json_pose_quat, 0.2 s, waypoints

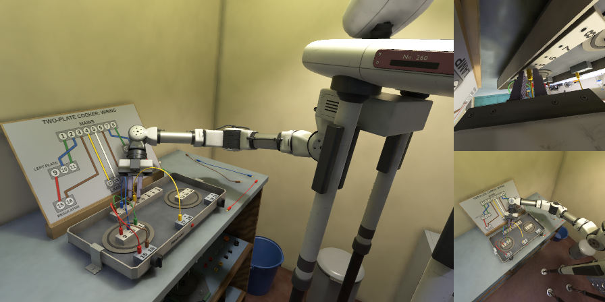R 562 525 67, -66 25 -71, -35 -94 -1, 16. Base. Camera -227 710 539, 77 -53 -35, -54 -84 9
{"arm": {"position": [0.562, 0.525, 0.067], "rotation": [0.073, -0.910, 0.162, 0.376], "gripper": 0.016}, "base": [0.000, 0.000, 0.000]}

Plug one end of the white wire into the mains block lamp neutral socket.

{"arm": {"position": [0.572, 0.521, 0.085], "rotation": [0.074, -0.910, 0.166, 0.372], "gripper": 0.025}}
